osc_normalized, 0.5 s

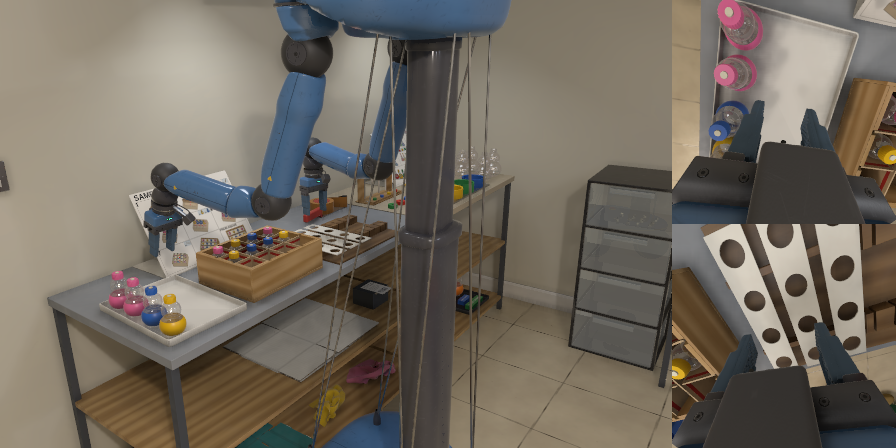R 505 -292 151, 0 0 -100, -17 -98 0, 68. L 555 323 185, 26 0 -96, 0 -100 0, 44. Base. Camera -754 1197 740, 58 -75 -32, -79 -61 -3

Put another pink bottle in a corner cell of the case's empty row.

[0.000, 0.000, 0.000, 0.000, 0.000, 0.000, -0.44, 0.157, 0.508, -0.238, 0.000, 0.000, 0.000, 0.06, 0.000, 0.000, 0.000]
